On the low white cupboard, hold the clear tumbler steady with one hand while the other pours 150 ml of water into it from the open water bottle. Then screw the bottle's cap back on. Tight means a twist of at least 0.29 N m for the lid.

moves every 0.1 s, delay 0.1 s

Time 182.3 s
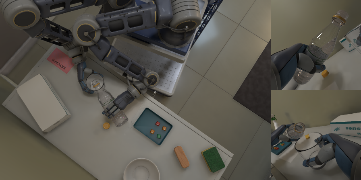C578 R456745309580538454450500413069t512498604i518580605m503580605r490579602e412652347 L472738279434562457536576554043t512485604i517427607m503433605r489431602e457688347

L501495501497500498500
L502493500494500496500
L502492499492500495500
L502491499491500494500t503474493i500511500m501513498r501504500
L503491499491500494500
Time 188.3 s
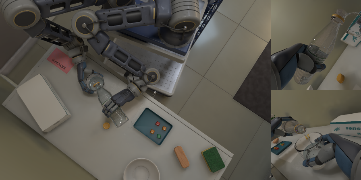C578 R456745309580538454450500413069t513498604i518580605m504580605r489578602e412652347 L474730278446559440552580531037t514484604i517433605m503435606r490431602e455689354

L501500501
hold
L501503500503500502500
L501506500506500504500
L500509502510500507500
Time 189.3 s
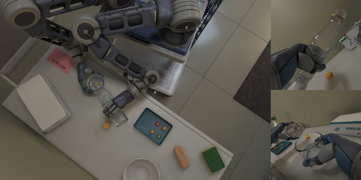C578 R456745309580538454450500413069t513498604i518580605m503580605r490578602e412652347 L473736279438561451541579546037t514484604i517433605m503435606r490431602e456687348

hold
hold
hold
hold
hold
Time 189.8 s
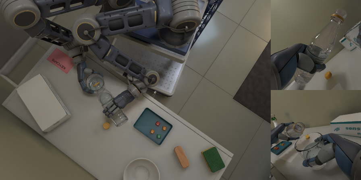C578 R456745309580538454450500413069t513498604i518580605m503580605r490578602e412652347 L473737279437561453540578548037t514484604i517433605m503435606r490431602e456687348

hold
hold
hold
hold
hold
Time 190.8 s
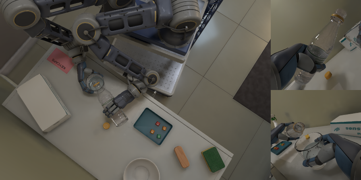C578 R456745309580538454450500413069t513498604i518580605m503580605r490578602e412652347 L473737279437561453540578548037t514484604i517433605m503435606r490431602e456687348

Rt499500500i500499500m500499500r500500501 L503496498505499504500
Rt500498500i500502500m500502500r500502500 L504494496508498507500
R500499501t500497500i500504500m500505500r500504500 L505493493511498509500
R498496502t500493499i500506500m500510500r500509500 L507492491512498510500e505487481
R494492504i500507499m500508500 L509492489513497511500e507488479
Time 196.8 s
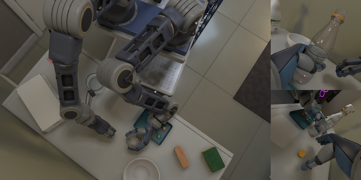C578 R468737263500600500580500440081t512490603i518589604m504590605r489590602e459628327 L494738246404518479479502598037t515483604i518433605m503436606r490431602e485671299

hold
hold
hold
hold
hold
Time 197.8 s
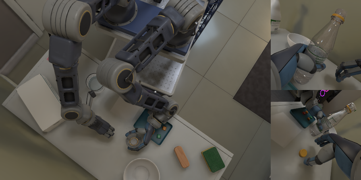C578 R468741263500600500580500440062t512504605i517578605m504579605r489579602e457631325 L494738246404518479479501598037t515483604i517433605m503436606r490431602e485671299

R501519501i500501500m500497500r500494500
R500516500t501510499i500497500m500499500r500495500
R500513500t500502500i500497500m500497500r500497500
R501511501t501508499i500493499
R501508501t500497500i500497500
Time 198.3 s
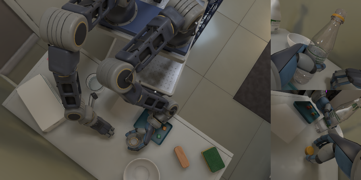C578 R468751263500600500580500440045t513514604i517571606m504571605r489569602e453638321 L494738246404518479479501598037t515483604i517433605m503436606r490431602e485671299

R500505501
R500502500
hold
hold
hold
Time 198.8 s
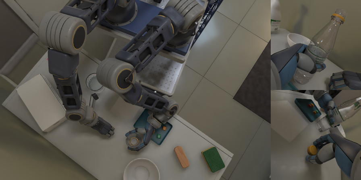C578 R468755263500600499580500440042t513512604i517566606m504567605r489567602e452640320 L494738246404518479479501598037t515483604i517433605m503436606r490431602e485671299

Rt500504500i500495500m500495500r500495500
hold
Rt500504500i500494500m500495500r500495500
Rt500504500i500494500m499495500r500494500
Rt500504500i500494500m499495500r500494500
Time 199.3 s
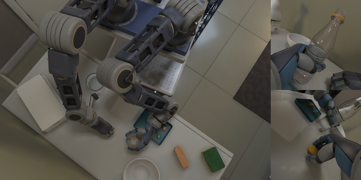C578 R468755263500600499580500440034t513515604i517562606m504562605r489563602e452640320 L494738246404518479479501598037t515483604i517433605m503436606r490431602e485671299

Rt500504500i500494500m500495500r500494500
Rt500499500i500499500m500495500r500494500
Rm500494500r500494500
Rt500503500i500495499m500499500r500494500
Rt501512498i500492498m500499499
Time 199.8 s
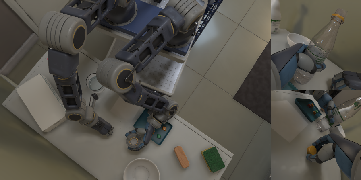C578 R468755263500600499580500440029t513516604i517557606m503556606r489554603e452640320 L494738246404518479479501598037t515483604i517433605m503436606r490431602e485671299

Rt501516497i500491498
Rm500498499
Ri500491498m500496499 Lt497471491r501504499
hold
hold
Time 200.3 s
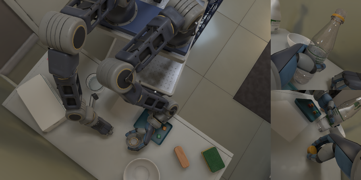C578 R468755263500600499580500440026t513518604i518556606m503557606r489550603e452640320 L494738246404518479479501598037t515483604i517433605m503436606r490431602e485671299

R500492501
R500483501e508489504
R501469501e514480509
R502458501e516473515
R501451501e517471518
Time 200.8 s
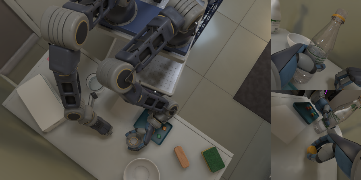C578 R468747262500600499580500440025t513518604i518556606m503556606r490550603e455635323 L494738246404518479479501598037t514483604i518433605m503436606r490431602e485671299

R501449500500499500500e517473519
R502449500500497500500e516476518
R504449499500494500500
R507450497500490500500
R509453496501486500500 Lt500471491r500504500
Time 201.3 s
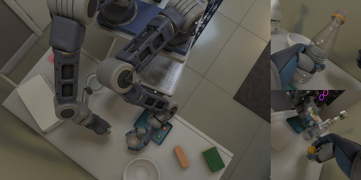C578 R468723262500600499582500443025t513518604i518556606m503556606r490550603e464620333 L494738246404518479479501598036t514483604i518433605m503436606r490431602e485671299

R511460495501484500500
R513468494500483500500
R516476493500482499500
R517482492500482499500
R519486491500483500500
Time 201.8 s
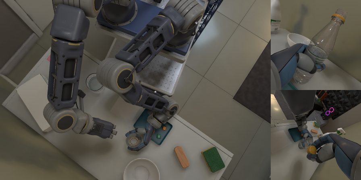C578 R475700259500600500596500472025t513518604i518556606m503556606r489550603e467618334 L494738246404518479479501598036t514483604i518433605m503436606r490431602e485671299

R521490490500483500500
R523493488500482500500
R524496487500483500500
R526499487500484500500t502513497i498490497m501496498r500499500
R526501487500485500500
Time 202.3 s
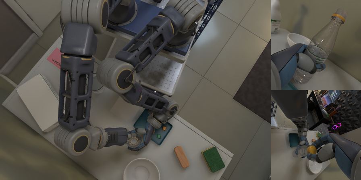C578 R487695252500600500600500505025t513518604i518556606m503556606r489550603e470626325 L494738246404518479479502598036t514483604i518433605m503436606r490431602e485671299

R524505488500489500500
R520508491500493500500
R513508494499496500500
R507506498
R502503500
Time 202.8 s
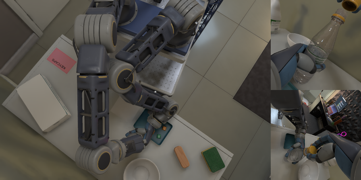C578 R498698247500600500597500523025t513518604i517556606m504556605r490549603e475636317 L494738246404518479479502598036t514483604i518433605m503436606r490431602e485671299

hold
hold
hold
R501500501
R501502502501500500500e504502499
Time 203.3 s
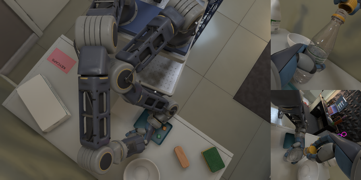C578 R499699246500600500597500524025t513518604i517556606m504556605r490549602e475636317 L494738246404518479479502598036t514483604i518433605m503436606r490431602e485671299

R501503503 Lt501471491i499509499m501516495
R501504502
R500504501
R500505501t500513497m500497499
R500504501
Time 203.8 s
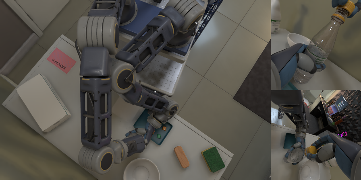C578 R499701247500600501597500524025t513518604i517556606m504556605r490549602e476636316 L494738246404518479479502598036t515483604i517433605m504436606r490431602e485671299

R500504501t500514497i500490497
R500503501t500513497i500491497
hold
hold
R500500501500511500500t502518496i500488497m500495499
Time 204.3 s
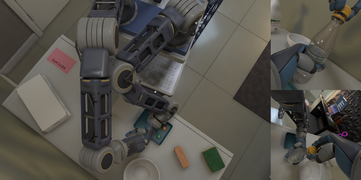C578 R499703247500600501597500524025t512518604i517555605m503556605r490549602e476637316 L494738246404518479479502598036t515483604i517433605m504436606r490431602e485671299

R500500501500523500500t502519496
R500500501500536500500
R501500501500546500500i499487496m501494498
R500500501500549501500t502520494i499485495m501493497
R500500501500550501500t502523493i499484495m501492497e520472529
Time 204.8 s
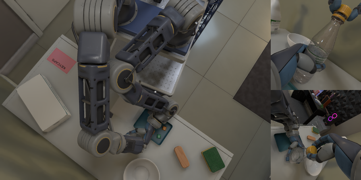C578 R499703247501600501598500482025t512519604i518556606m503557606r490549602e476625325 L494738246404518479479502598036t515483604i517433605m504436606r490431602e485671299

R500500501500551501500t503525492i500483494m500491497
R500500501500549501500
R500500501499543501500
R500500501500538501500
R500501501500535500500
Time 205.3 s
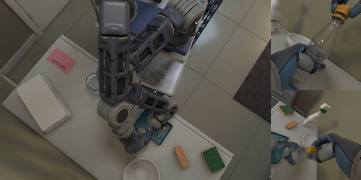C578 R499703247500600500536500407024t512520604i519556606m503557605r490549602e490614339 L494738246404518479479502598036t515483604i517433605m504436606r490431602e485671299

R501501501500534501500
R501501501501533501500e569520504
R501501501501534501500
R501501501501538501500
R502500501501541501500
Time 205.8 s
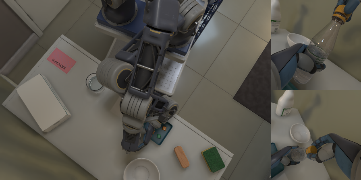C578 R499704247501600500471501404024t513520604i519556606m503556605r490549602e521621343 L494738246404518479479502598036t515483604i517434605m504436606r490431602e485671299

R502500501501537502500
R502500501501529502500
R502500502500517501500
R501500502500507500500
hold
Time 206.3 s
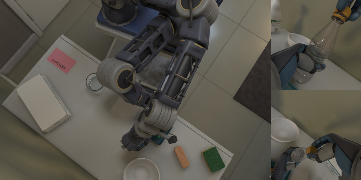C578 R499704247500600500423500437024t513520604i519556606m503556605r490549602e545643341 L494738246404518479479502598036t515483604i517434605m504436606r490431602e485671299

Lt502471491
Rt503521493i498485495m501493497
Rt501509498i499494498m500497499
Rt500499500i500501500m500501500r500501500
Rt499497500i501502500m500503500r500503500
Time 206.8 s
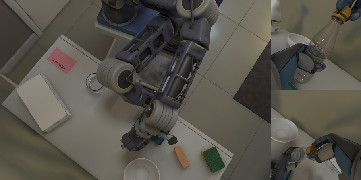C578 R499704247500600500421500438025t514519604i518556606m504557605r490549602e545644341 L494738246404518479479502598036t515483604i517434605m504436606r490431602e485671299

Rt499495500i501504500m500504500r500505500
Rt499492500i500509500m500509500r500513500
Rt500495500i499509499
Rt500498500i499506499m500504500r500511500
Ri499501500
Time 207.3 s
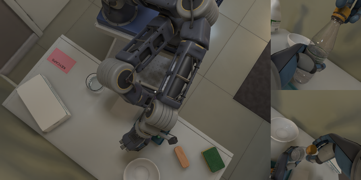C578 R499704247500600500422500438041t513512605i519565606m503565606r489560603e545644341 L494738246404518479479502598036t515483604i517433605m504436606r490431602e485671299

Rt500501500i499499500
hold
Ri500499500
R500499501500499500500
R500499502500491500500
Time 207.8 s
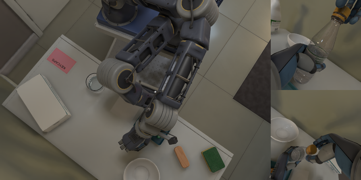C578 R499704247500600500422500438041t513513604i518566605m503566606r489565603e545644341 L494738246404518479479502598036t515483604i517433605m504436606r490431602e485671299

R500499502500481500500
R500499501500470500500
R499500501500461500500
R500500501500460499500
R501498501500463499500
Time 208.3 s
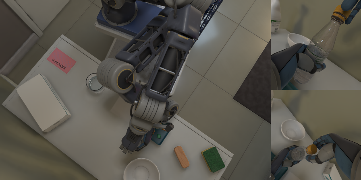C578 R499704247500600501455501411041t513513604i518566605m503566606r489565603e531627343 L494738246404518479479502598036t515483604i517433605m504436606r490431602e485671299

R501497502499466500500
R501498502499467500500
R501499501500467500500
R501498501500467500500
R502499501500462500500
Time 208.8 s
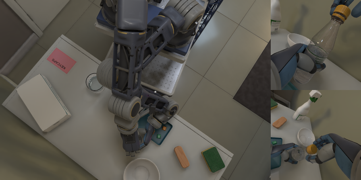C578 R499704247500600500513500401041t513513604i518566605m503566606r489565603e495613340 L494738246404518479479502598036t515483604i517433605m504436606r490431602e485671299

R501499501500456499500e463512483
R500500501500452499500
R501500501500451499500
R500500501500451500500
R500500501500451500500
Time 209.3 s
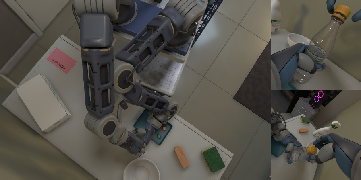C578 R499703247500600500580500440041t513513604i518566605m503566606r489565603e476620330 L494738246404518479479502598036t515483604i517433605m504436606r490431602e485671299

R499500502500457500500
R499500502500468500500
R501499502501481500500
R501499501501492500500
hold
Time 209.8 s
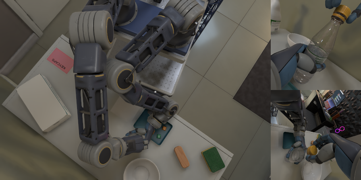C578 R499704247500600500599500514041t513513604i518566605m503566606r489565603e472634318 L494738246404518479479502598036t515483604i517433605m504436606r490431602e485671299

hold
Rt500501500i500499500m500498500r500498500
Rt500505500i500495500m500494500r500494500
hold
Rt500505500i500495500m500494500r500494500
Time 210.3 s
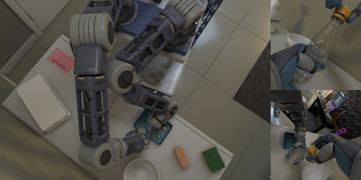C578 R499704247500600501599500516039t513513604i518565605m503565606r489565603e472635318 L494738246404518479479502598036t515483604i517433605m504436606r490431602e485671299

Rt500504500i500495500m500494500r500494500
Rt500504500i500495500m500494500r500494500
Rt500501500i500495500m500500499r500494500
Rt500499500i500495500r500494500
Rt500507498i500497499m500496498r500497500
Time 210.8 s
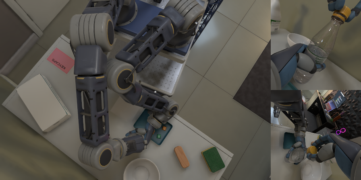C578 R499704247500600501599500516027t513518605i518558605m503558606r489555603e472635318 L494738246404518479479502598036t515483604i517433605m504436606r490431602e485671299

Rt501517496i499492498m500493499
Ri499493498
Rt501517495i499491497m500493498
Rt501517495i500490497m501492497
hold
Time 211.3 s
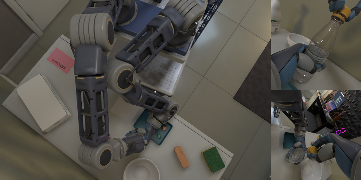C578 R499704247500600501599500516025t513520604i517557605m503558606r489551603e472635318 L494738246404518479479502598036t515483604i517433605m504436606r490431602e485671299

hold
hold
hold
R501499501500506500500
R501499501500516500500
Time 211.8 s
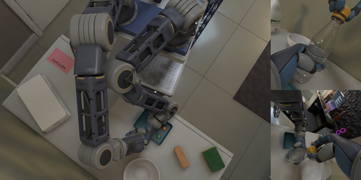C578 R499704247500600501599500516024t513520604i518556605m503558605r489551603e472635318 L494738246404518479479502598036t515483604i517433605m504436606r490431602e485671299

R501499501500527500500e505477518
R501499501500538500500
R501499501500544501500
R500499501500546501500
R500499501500546500500
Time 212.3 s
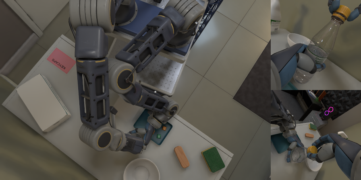C578 R499704247500600501591500460024t513520604i518556605m504558605r489551603e475623328 L494738246404518479479502598036t515483604i517433605m504436606r490431602e485671299

R500499501500545500500t501518495i499490497
R500499501500542501500t501521494i499488497m500491497
R500500501500538501500t502523493i499487496m500490497
R500500500500535501500t502524492i499486495m500489496
R501500500500530501500
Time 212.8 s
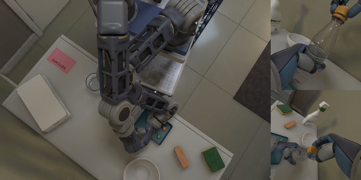C578 R499704247501600501539501408024t513521604i518557605m503558605r489551603e489613339 L494738246404518479479502598036t515483604i517433605m504436606r490431602e485671299

R501499501500523501500t501523492
R500499501500513501500
R500499501500505500500
R500499501500501500500
Lt500472492i500509500m499516496
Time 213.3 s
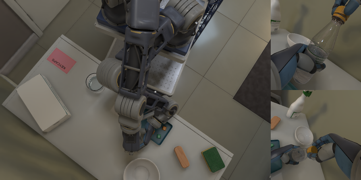C578 R499704247500600500498500400024t513521604i517557605m503558605r489551603e505615342 L494738246404518479479502598036t515483604i517433605m504436606r490431602e485671299

Rt502528489i500483494m501488495
Rt504539479i499476490m501484493
Rt505541478i499475489m501483493
Rt505541477i499473488m501481492r500498500
R500499501500501500500t505540478m502480492
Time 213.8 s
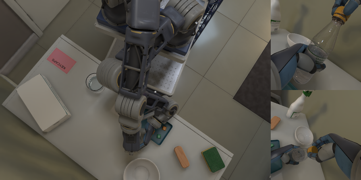C578 R499704247500600500497500400022t513523604i517556605m502558605r489551603e505615342 L494738246404518479479502598036t515483604i518433606m503436607r490431602e485671299

R500499501500507500500t503535483i498478491m502482493
R500499501501513500500t502532486i499480493m502483494e530510502
R500499501501516500500t503536483i497479492m501482493
R500499501500517500500t503531487i495484494m500483494
R500500501500517500500t505533486i496482493m500482493
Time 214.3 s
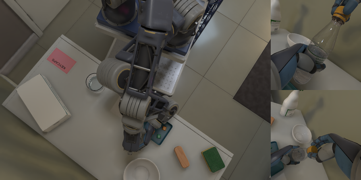C578 R499704247501600501481501402022t512522604i521555605m504559606r489549603e515618343 L494738246404518479479502598036t515483604i518433606m503436607r490431602e485671299

R500500501500516501500t506536482i498478491m501481492r500499499
R500499501500516501500t506540478i498476489m502480491
R500499502500517500500t508542477i499475489r501498499
R500499502500517500500r501496498
R500499501500517500500m499479491r501494498
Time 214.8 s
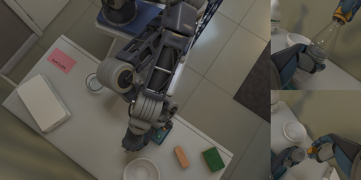C578 R499704246500600500455500411023t510522604i519555605m504559606r489550602e532628343 L494738246404518479479502598036t514483604i518433606m503436607r490431602e485671299

R500499501500517500500 Lt502471492i500509499m500515496
R500499501500516500500t514543476r501493497
R499499502501510500500t516543476i498478490r501494497
hold
R499499502500501500500t516543476r501491496
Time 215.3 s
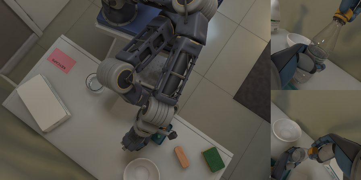C578 R499704246500600500430500428021t506522604i519552605m503559606r489551603e541638342 L494738246404518480480502598036t514484604i519434605m503436607r490431602e485671299

R500499501
R500499501500501500500t515543475i494483492m501478490r501492497
R500499501501504500500
R500499502501507500500 Lt503471491i499508499
R499499502500506500500t516543475i497481491
